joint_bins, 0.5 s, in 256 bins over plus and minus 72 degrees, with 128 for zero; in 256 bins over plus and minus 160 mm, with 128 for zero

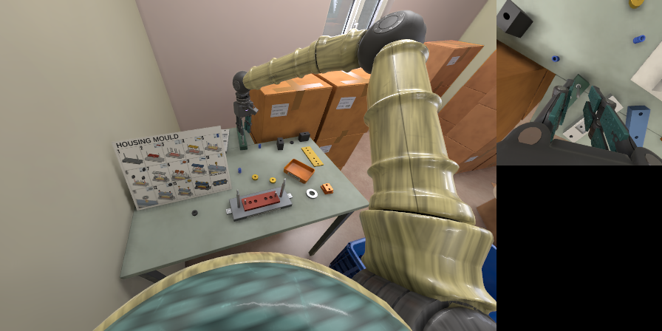R joints 121 26 44 85 124 66 22, 855 -164 131, -1 0 -100, -31 95 0, 28. Torso joints 574. Base. Head -13 46. Camera 129 -19 624, 68 -16 -72, -23 -97 0

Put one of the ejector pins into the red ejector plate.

126 128 127 129 127 125 130 62 128 128 128 128 128 128
